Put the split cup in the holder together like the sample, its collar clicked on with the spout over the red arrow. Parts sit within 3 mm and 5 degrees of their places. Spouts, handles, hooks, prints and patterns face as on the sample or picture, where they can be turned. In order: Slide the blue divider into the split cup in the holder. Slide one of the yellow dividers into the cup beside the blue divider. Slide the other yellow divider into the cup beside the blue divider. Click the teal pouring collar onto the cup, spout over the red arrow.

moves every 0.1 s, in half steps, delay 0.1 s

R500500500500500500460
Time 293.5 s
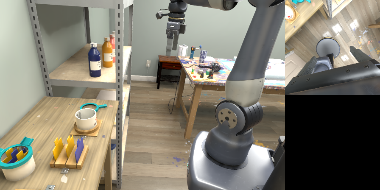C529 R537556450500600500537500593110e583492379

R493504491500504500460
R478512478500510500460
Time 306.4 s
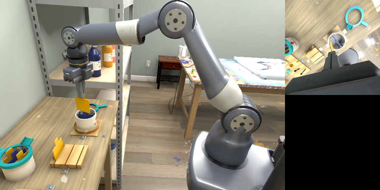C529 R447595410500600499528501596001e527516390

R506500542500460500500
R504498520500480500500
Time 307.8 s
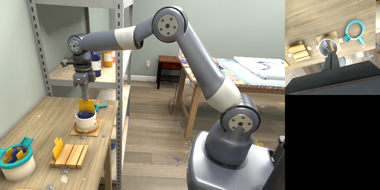C529 R447607417500600499503501600001e523520394

R502560501
R502546501
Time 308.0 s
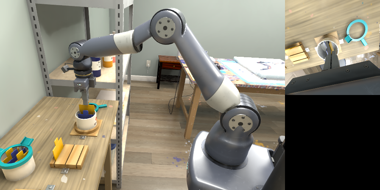C529 R447614417500600499503501600001e522522394

R502530501
R502512501
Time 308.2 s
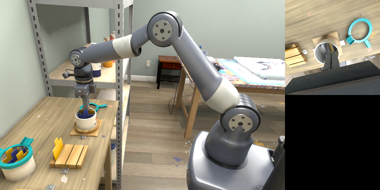C529 R447618417500600499503501600001e520523394

hold
hold
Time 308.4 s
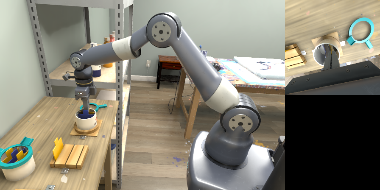C529 R447619417500600499503501600001e520523394

R502498501
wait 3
R502498501500500500510
R502498501500500500509
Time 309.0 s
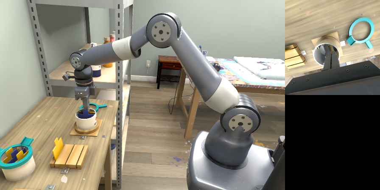C529 R447619417500600499503501600001e520524395

hold
hold
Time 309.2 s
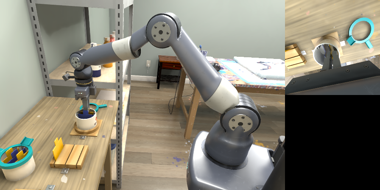C529 R447619417500600499503501600010e520524395

R503492499
R503474499
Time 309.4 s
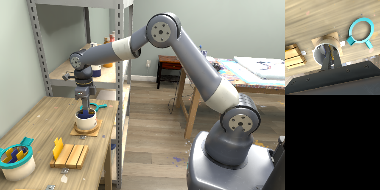C529 R447619417500600499503501600010e520523394

R501454492500506500500
R498438476500522500500
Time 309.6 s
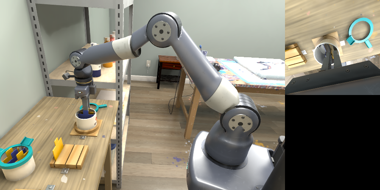C529 R447615417500600499504501600010e522522394

R492440457500540500510
R488462438500556500500
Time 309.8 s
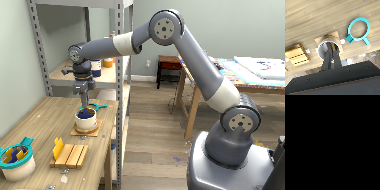C529 R446608414500600499515501599012e523519391

R483486428500564500500
R482492424500568500500
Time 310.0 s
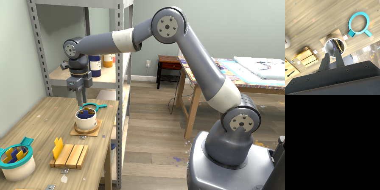C529 R444606406500600499536500593020e523519387

R484494425500568500500
R484494425499570502500
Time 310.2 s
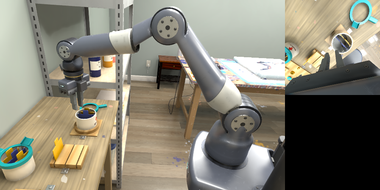C529 R442605398500600500559500581020e522519384

R483494426499570502500
R482494424500570500500
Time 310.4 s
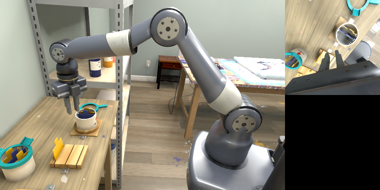C529 R440605390500600500578500563020e521520380

R483498426498568499500
R485504429497566501500
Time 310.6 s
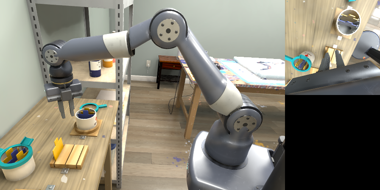C529 R438604381500600500591500540020e519521376

R486512436499560502500
R488524449500548500500
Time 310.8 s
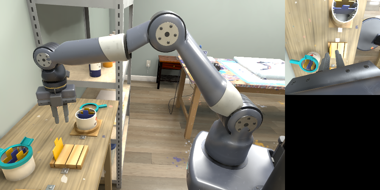C529 R436605374500600499598500518020e518523373

R494538468500530500500
R498546487499514502500
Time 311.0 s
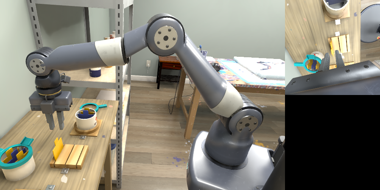C529 R435609369500600500600500502020e516525371

R502548494497506501500
R503544499
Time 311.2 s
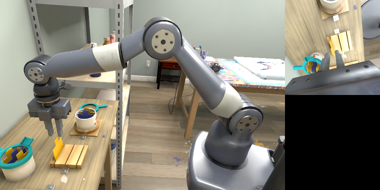C529 R435614367500600500600500498020e514527371

R501532503500500500500
R501516503
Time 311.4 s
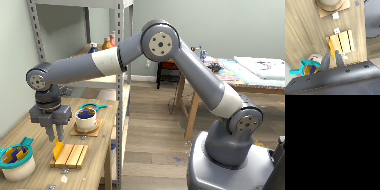C529 R435619367500600499600500497020e513528371

hold
hold
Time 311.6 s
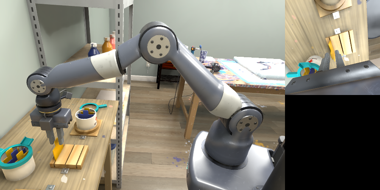C529 R434620367500600499600500497020e513528371

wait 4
R504498501500500500480
hold
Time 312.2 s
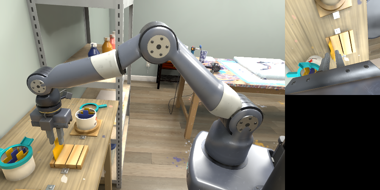C529 R435620367500600499600500497020e513528371

hold
hold
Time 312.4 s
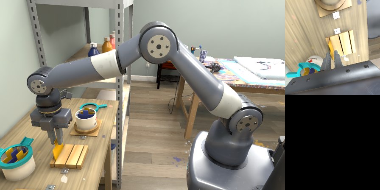C529 R435620367500600499600500497003e513528371

hold
hold
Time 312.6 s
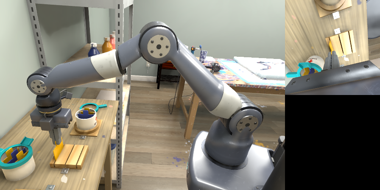C529 R435620367500600499600500497001e513528371

R502488501
R503466503
R503438503499498502500
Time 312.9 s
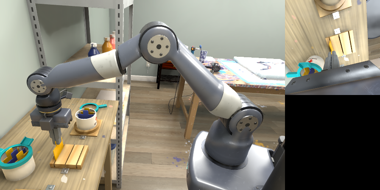C529 R435619367500600499600500497001e514527371

R504408508499494502500
R509398518500482500500
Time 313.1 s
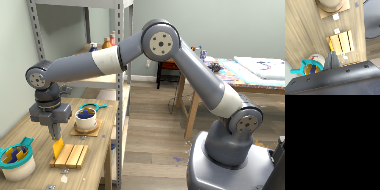C529 R435611368500600499600500498001e517524371

R514414539501458498500
R520440558500438500500
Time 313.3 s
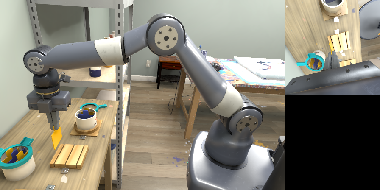C529 R435600370500600499600500508001e519521373

R522470565500430500500
R523490567500426500500
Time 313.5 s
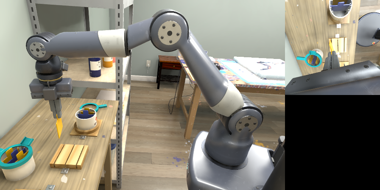C529 R437595377499600499594501533001e521519376

R523500567502424501500
R523500567502424501500
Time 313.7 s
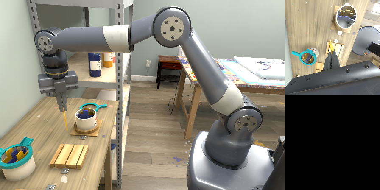C529 R439594384500600499582501558001e523517379

R524502565500424500500
R524502565500426500500
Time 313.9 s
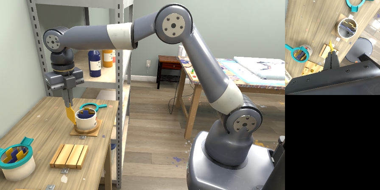C529 R442595391500600499562501578001e525516382

R524500565500426500500
R521500560500432500500
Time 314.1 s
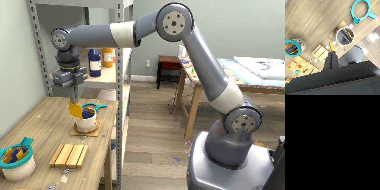C529 R444595399500600499538501592001e526516385

R517500548502446501500
R510500531502464501500
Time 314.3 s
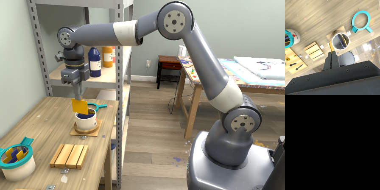C529 R446595405500600499515501599001e527515387

R506498513500482500500
hold
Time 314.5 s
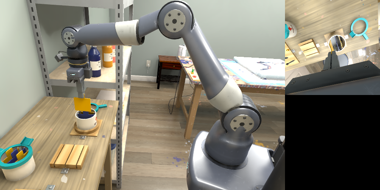C529 R447595408500600499504501600001e527515388

hold
hold
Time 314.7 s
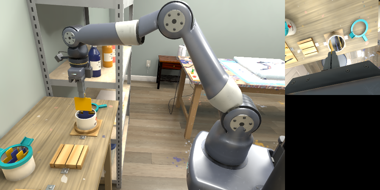C529 R447595408500600499503501600001e527515388

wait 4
R503516499
R503534499
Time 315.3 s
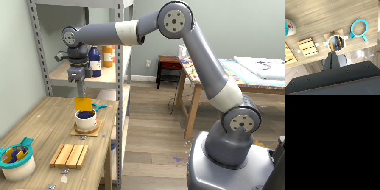C529 R447596407500600499503501600001e527515388

R504538501
R504534501
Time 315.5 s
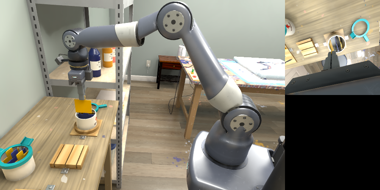C529 R447600407500600499503501600001e526516388

R502540501
R502550501
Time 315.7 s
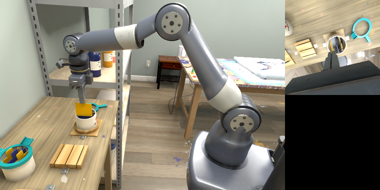C529 R447604407500600499503501600001e525517389

R502556501
R502560501
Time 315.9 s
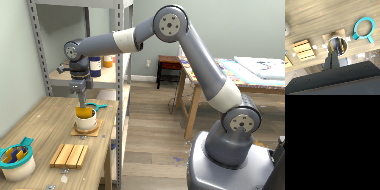C529 R447610407500600499503501600001e523519389

R502546501
R502528501
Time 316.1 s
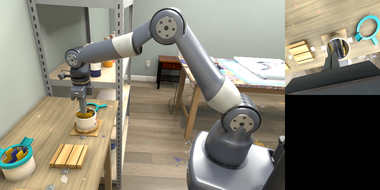C529 R447617407500600499503501600001e521521390

R502512501
hold
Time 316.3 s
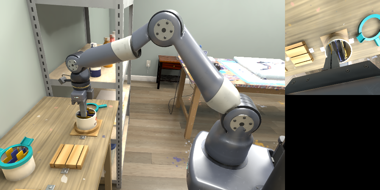C529 R447619407500600499503501600001e521522390

hold
R502502501502500501510
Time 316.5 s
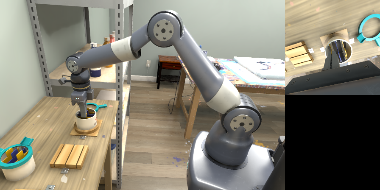C529 R447619407500600499503501600001e521522390

R502502501502500501509
R502500501500500500500
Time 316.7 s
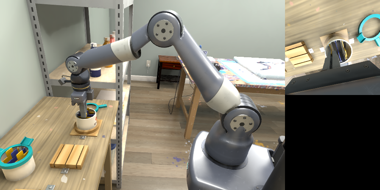C529 R447620407500600500503500600010e520522390

hold
hold
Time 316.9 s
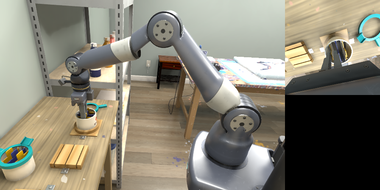C529 R447619407500600499503501600010e520522390

R503482499
R504460501
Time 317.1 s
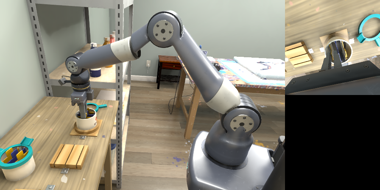C529 R447618407500600499503501600010e521522390

R502444520500506500500
R496438547500512500540
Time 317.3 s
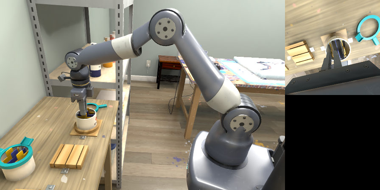C529 R447612409500600500505500600010e522520390

R490456577500518500540
R487480599500524500540
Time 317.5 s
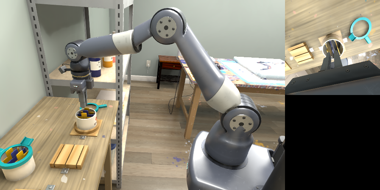C529 R445607417500600500511500599021e522521393

R485498609500528500540
R485502609500528500540
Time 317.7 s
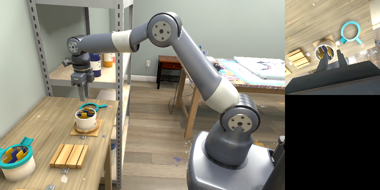C529 R443607429500600499521501598039e520526399

R487514604499526502540
R489532593501522503540
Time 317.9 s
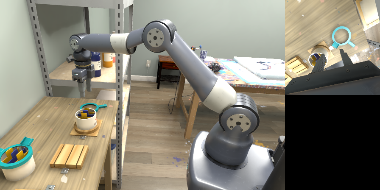C529 R441608440500600499531501595057e517533406

R494556566502516501540
R497578533500508500540
